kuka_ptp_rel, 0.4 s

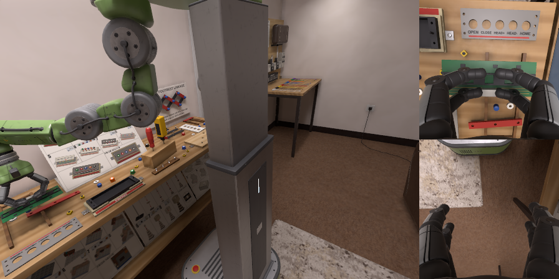R joints 101 -21 19 67 160 77 57, 68 -424 624, -1 0 -100, 100 -1 -1, 126, tips 18 -74 147, 18 74 147, -18 74 147, -18 -74 147. L joints 42 5 66 27 125 133 -2, 438 530 918, -21 0 -98, -1 100 0, 11, tips 18 15 129, 18 -12 127, -18 -18 130, -18 18 130. Torso joints 774. Base. Camera -379 510 1330, 60 -68 -43, -78 -62 -9

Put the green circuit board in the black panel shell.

R: PTP_REL {A1 0.53, A2 0.45, A3 -0.09, A4 -0.44, A5 0.14, A6 0.08, A7 -0.44}
L: PTP_REL {A1 -0.03, A2 -0.26, A3 0.19, A4 0.50, A5 -0.44, A6 0.62, A7 -0.44}
L: GRIP(11.8)
SET_base({forward -51.9, left -49.4, turn_left 0.01})
